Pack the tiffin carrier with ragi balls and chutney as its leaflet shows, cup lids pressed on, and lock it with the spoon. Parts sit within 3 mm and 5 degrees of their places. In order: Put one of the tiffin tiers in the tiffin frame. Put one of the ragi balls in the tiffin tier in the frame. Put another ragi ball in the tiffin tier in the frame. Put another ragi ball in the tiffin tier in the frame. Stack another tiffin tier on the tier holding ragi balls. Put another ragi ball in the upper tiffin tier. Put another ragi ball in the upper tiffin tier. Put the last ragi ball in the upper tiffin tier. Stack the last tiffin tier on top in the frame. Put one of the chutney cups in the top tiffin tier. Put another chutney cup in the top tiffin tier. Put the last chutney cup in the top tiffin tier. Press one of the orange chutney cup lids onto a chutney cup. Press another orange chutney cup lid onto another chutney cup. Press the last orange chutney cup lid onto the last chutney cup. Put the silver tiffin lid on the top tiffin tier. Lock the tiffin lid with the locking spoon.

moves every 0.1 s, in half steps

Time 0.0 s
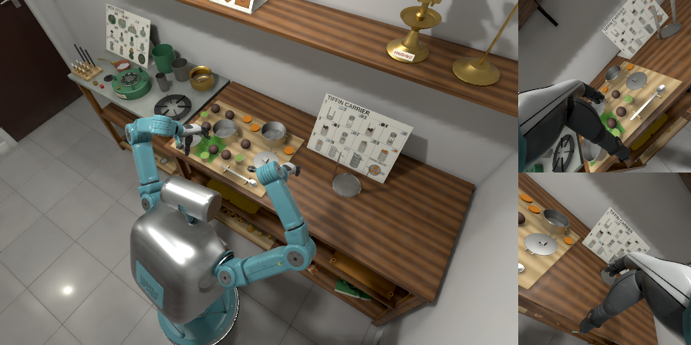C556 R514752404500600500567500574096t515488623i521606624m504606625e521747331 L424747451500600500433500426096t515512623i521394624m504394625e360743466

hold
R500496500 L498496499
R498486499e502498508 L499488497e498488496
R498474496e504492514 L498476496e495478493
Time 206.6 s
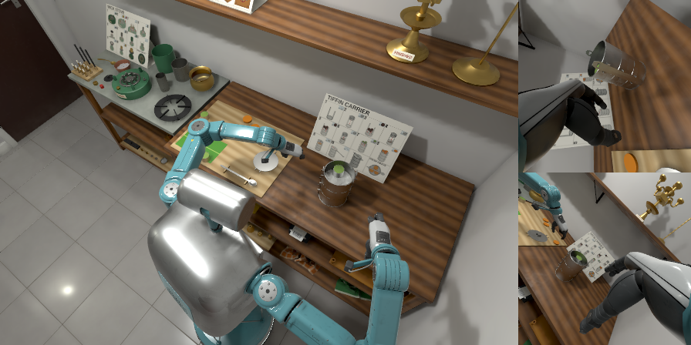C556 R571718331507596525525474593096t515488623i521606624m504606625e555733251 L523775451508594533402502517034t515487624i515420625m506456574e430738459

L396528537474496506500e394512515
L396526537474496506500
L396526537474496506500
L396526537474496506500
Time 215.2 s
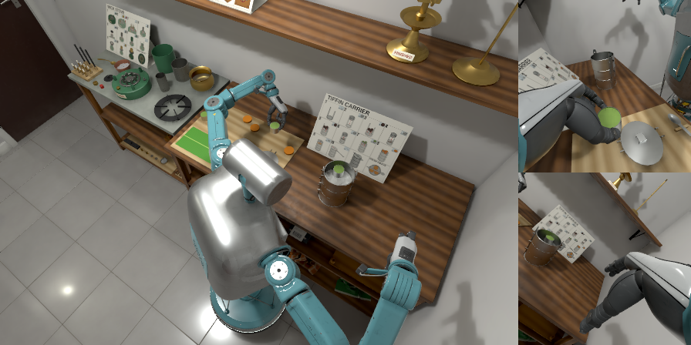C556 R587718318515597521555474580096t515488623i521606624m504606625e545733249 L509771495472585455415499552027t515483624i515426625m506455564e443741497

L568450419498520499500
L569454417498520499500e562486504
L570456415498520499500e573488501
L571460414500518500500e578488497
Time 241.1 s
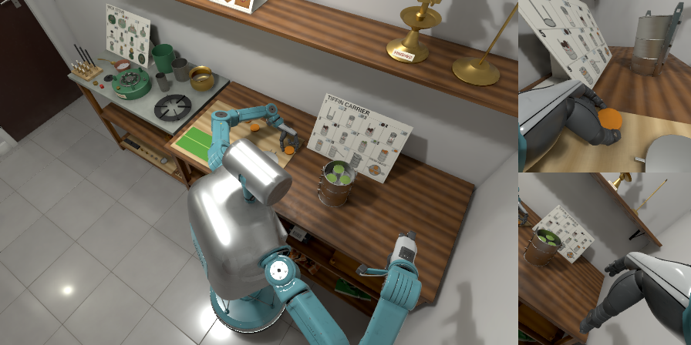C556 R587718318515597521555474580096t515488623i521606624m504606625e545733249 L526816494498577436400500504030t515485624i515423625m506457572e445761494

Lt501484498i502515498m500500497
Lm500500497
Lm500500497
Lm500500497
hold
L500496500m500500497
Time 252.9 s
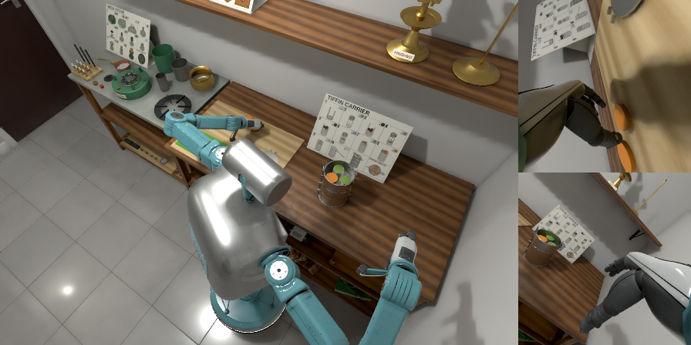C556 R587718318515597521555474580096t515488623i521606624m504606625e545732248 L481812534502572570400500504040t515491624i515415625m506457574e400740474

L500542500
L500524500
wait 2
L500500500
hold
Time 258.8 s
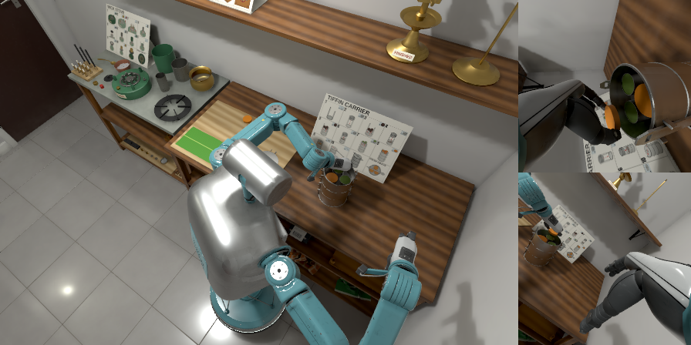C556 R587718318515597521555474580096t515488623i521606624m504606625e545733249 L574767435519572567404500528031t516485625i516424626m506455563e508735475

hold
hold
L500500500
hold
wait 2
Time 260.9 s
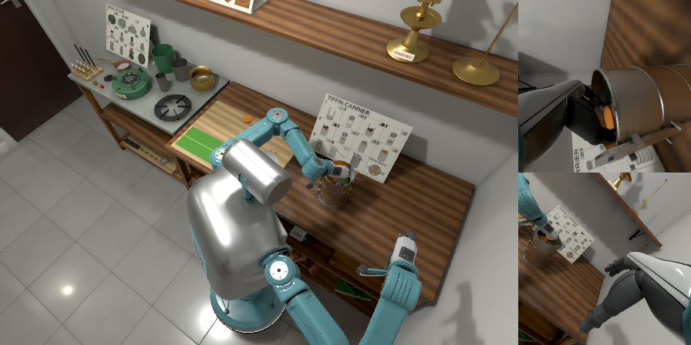C556 R587717318515597521555474580096t515488623i521606624m504606625e545733249 L575778434520572567404500529030t515485624i514424625m506455563e509742474

L500512500
L500514500
L500514500
hold
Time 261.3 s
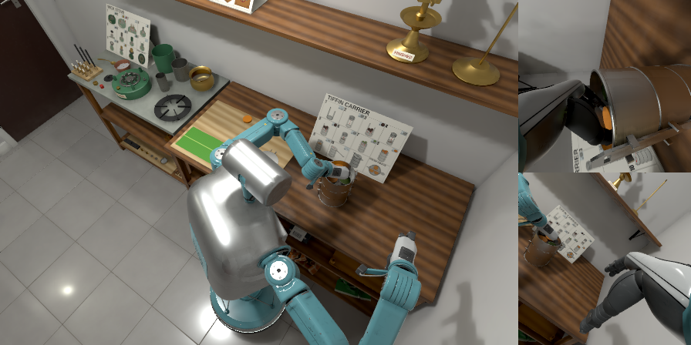C556 R586717318515596521555474580096t515488623i521606624m504606625e545733249 L575779434520571567404500529030t513485624i514424625m506455563e509743474

L499506502
L499502502
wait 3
Lt502487498i502513498
Lt499500500i500501500
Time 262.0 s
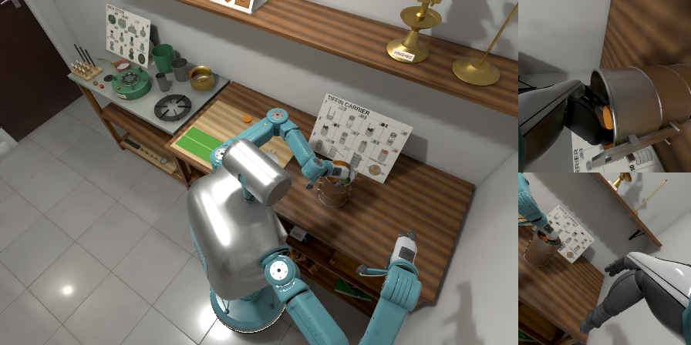C556 R587718318515597521555474580096t515488623i521606624m504606625e545733249 L575779434520571567404500529031t513485624i514423625m506455563e509743474

L500504500t500501500i500499500
Lt500501500i500499500
Lt501502500i500498500
Lt501502500i500498500
L500500500500498500500t502504500i501495500m500501504
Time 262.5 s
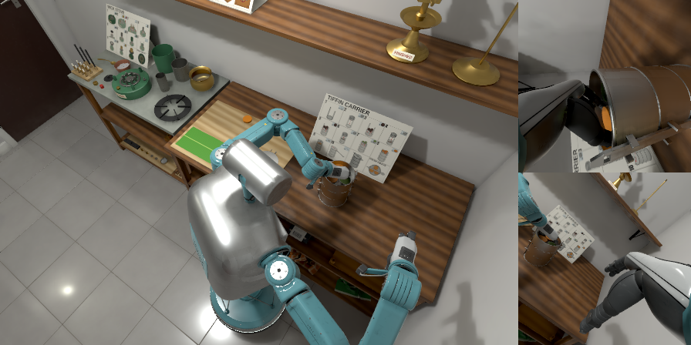C556 R587718318515597521555474580096t515488623i521606624m504606625e545733249 L574779434519572567404499529035t513488624i514421625m506455563e509743474

Lt501502500i501496500m500500506
Lt501500500i501498500m500500506
Lt501499500m500500506
Lm500501505
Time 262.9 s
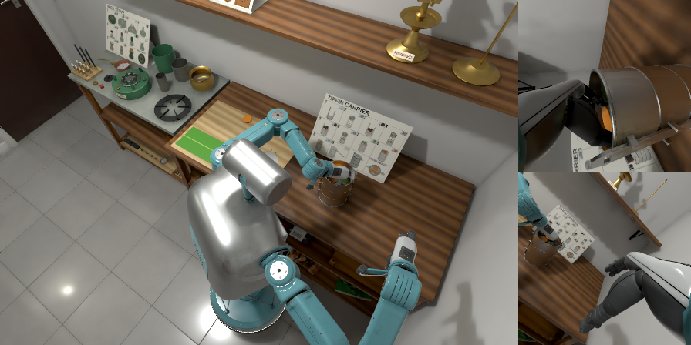C556 R587717318515597521555474580096t515488623i521606624m504606625e545733249 L574779434519572567404499528037t515489624i515418625m506456571e509743473

hold
Lm500500502
hold
Lm500500501
L501498503e499490502
L501480503
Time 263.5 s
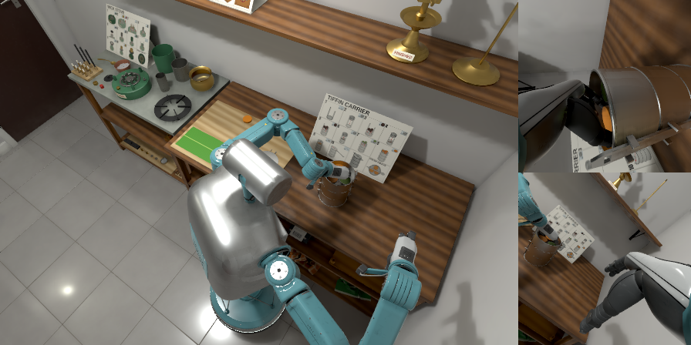C556 R587718318515597521555474580096t515488623i521606624m504606625e545733249 L574779434519572567404499528037t515489624i515418625m506457574e509742474

L502458501
L502434501
L499422506
L480440535500502500500
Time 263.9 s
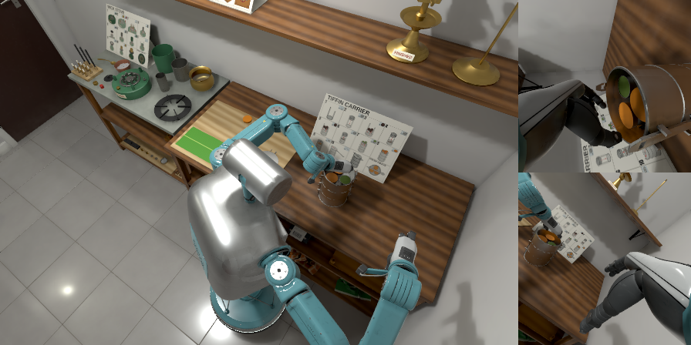C556 R587718318515597521555474580096t515488623i521606624m504606625e545733249 L575767435519572567404499528037t515489624i515418625m506457574e509736474

L458474566500504500500
L443506587500506500500e407504573
L440524592500506500500
L440530592500504500500
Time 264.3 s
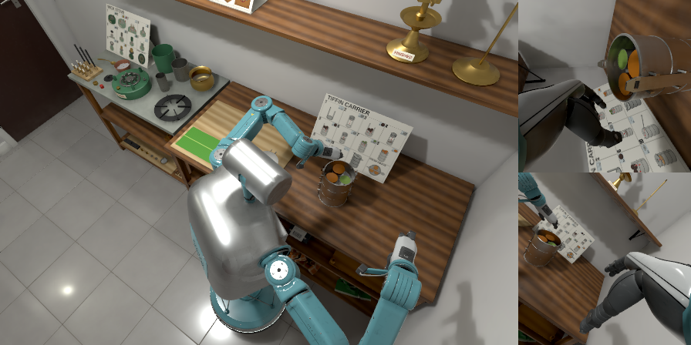C556 R587717318515596522555474580096t515488623i521606624m504606625e545733249 L566765448522572566405500531037t515489624i515418625m506457574e492736487

L440532592499504502500
L440532592500506500500
L438532591500506500500
L436532590
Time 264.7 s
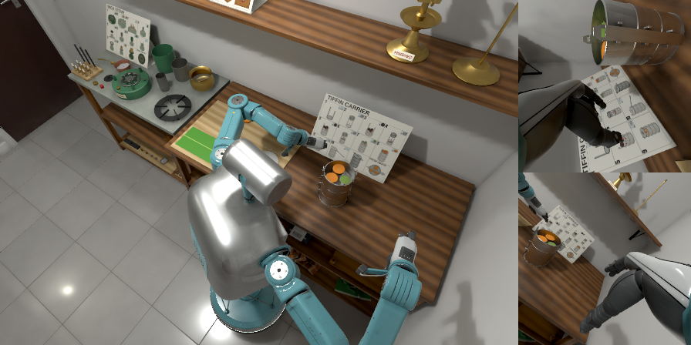C556 R587718318515596522555474580096t515488623i521606624m504606625e545733248 L552773470525572565407500536037t515489624i515418625m506457574e465741497

L436532590500504500500
L435532589500506500500
L431532587499506502500
L429530586500504500500
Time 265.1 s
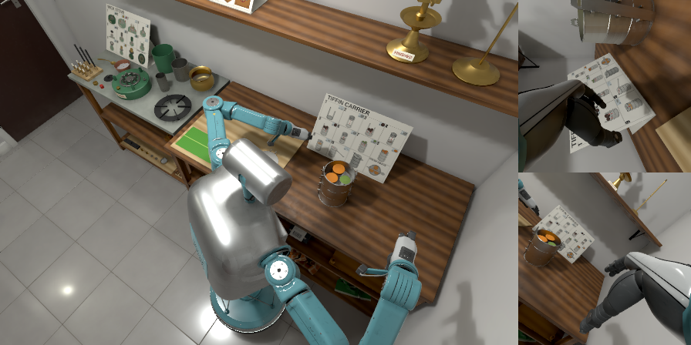C556 R587717318515596522555474580096t515488623i521606624m504606625e545733249 L538779489527572564408500539037t515489624i515418625m506457574e437741495

L428532585500504500500
L427532583500506500500
L425532582500506500500e423490461
L423534578499506502500e431490460
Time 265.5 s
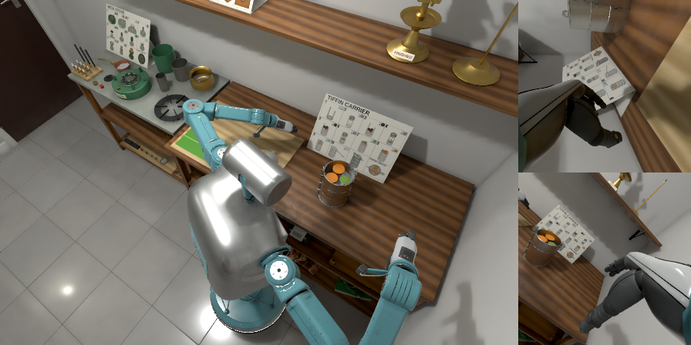C556 R587718318515597522555474580096t515488623i521606624m504606625e545733249 L523786506529572563410500543037t515489624i515418625m506457574e417738487

L422534575499506502500
L421532572500506500500
L423528569502504501500e467486474
L420528571502504501500e467516474
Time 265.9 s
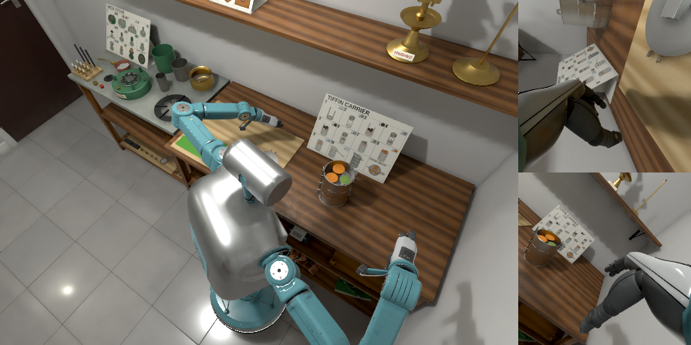C556 R587717318515597521555474580096t515488623i521606624m504606625e545733249 L508792520532572562411500546037t515489624i515418625m506457574e407734481

L418530570500506500500e468540475
L416532569500506500500e475550479
L415532567500506500500
L414532566500508500500
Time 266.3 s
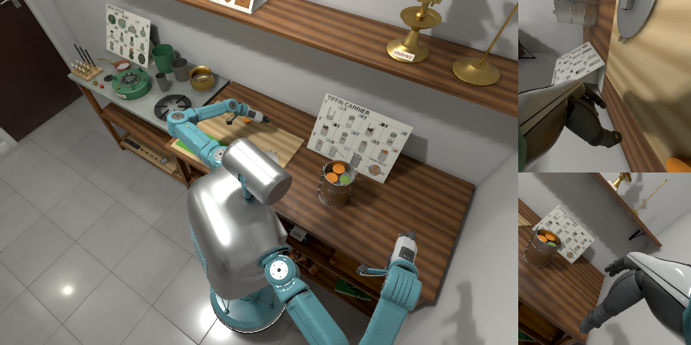C556 R587717318515596522555474580096t515488623i521606624m504606625e545732248 L489799536534572560413500549037t515489624i515418625m506457574e402744476

L415534567502508501500
L424530564502506501500
L431526555
L456516537500502500500
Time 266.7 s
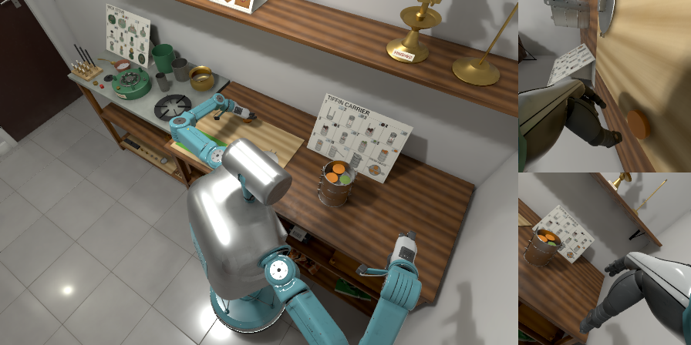C556 R587718318515597521555474580096t515488623i521606624m504606625e545732248 L473805549537572559415500553037t515489624i515418625m506457574e403750476

L482506515
hold
hold
hold
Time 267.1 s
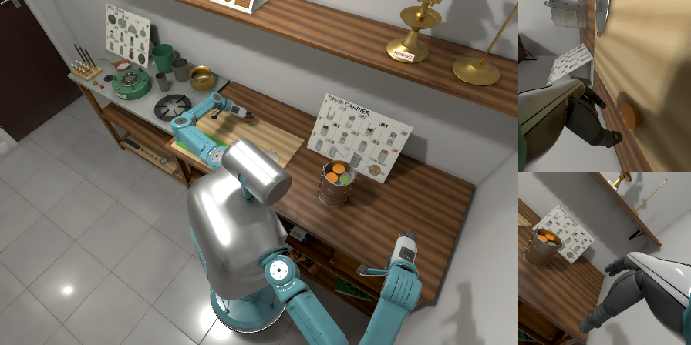C556 R587718318515597521555474580096t515488623i521606624m504606625e545732248 L470806551537572559415500553037t515489624i515418625m506457574e404751477

hold
hold
L499522502502500501500t500503500i500497500
L499544502
L499550502t500503500
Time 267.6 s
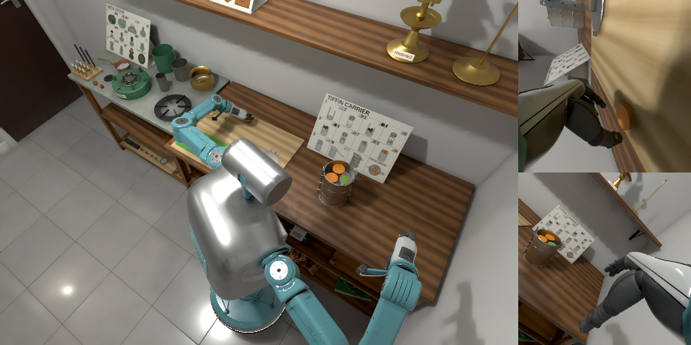C556 R587718318515597521555474580096t515488623i521606624m504606625e545732248 L470809551537572559415499553039t515490624i515416625m506457574e405752478

L500542500e510528503
L498524499e504522500
Le499508497
L500500500
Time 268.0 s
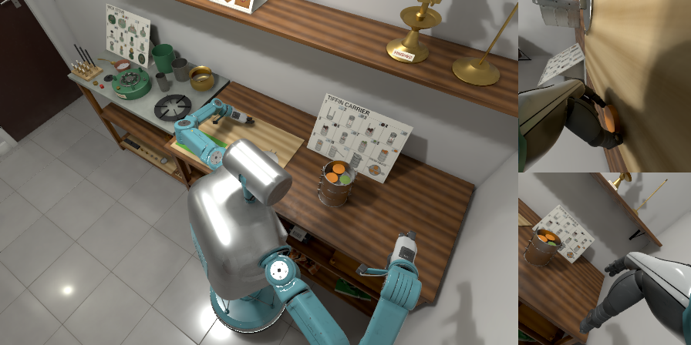C556 R587718318515597521555474580096t515488623i521606624m504606625e546733249 L470816552537572559415499553041t515492624i515415625m506457574e406756478

hold
hold
Lt500495500i500505500
hold
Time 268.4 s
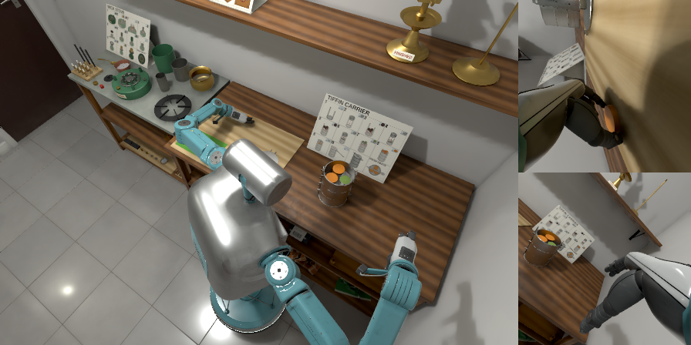C556 R587718318515597521555474580096t515488623i521606624m504606625e545733249 L470816552537572559415499553038t515490624i515417625m506457574e406756478

Lt500495500i500505500
Lt500496500i500505500
Lt500497500i500505500
Lt500497500i500505500
Li501503500
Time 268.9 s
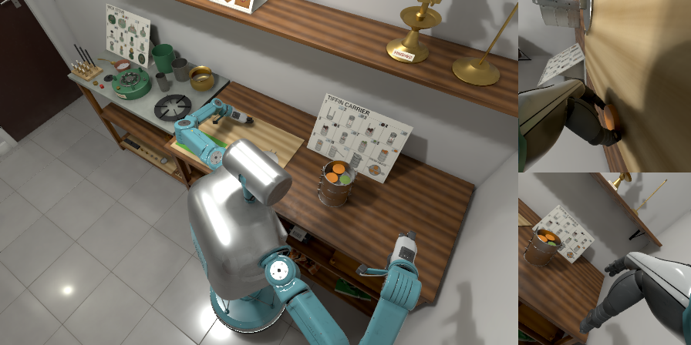C556 R587718318515597521555474580096t515488623i521606624m504606625e545733249 L470816552537572559415499553032t515486625i515422626m506457574e406756478

Lt501492499i501508499m500500498
Lt501486498i501513498m500500497
Lt501486498i501514498m500500497
Lt501484498i502516498m500500497
Lt501485498i502516497m500500497
Lm500500497
Lm500500497
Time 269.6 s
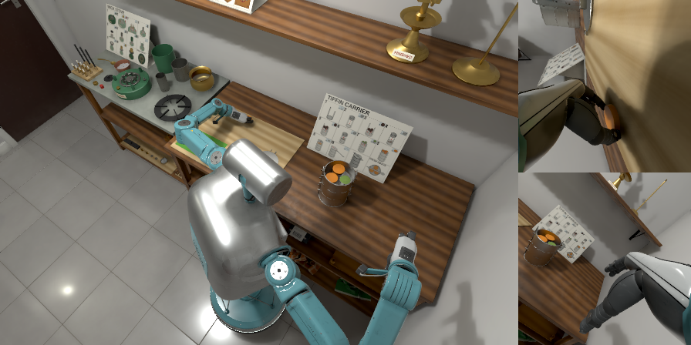C556 R587718318515597521555474580096t515488623i521606624m504606625e545733249 L470816552537572559415499553030t515485624i515424625m506457569e406756478

hold
L500494500m500500497
L500470500
L501442498m500500497
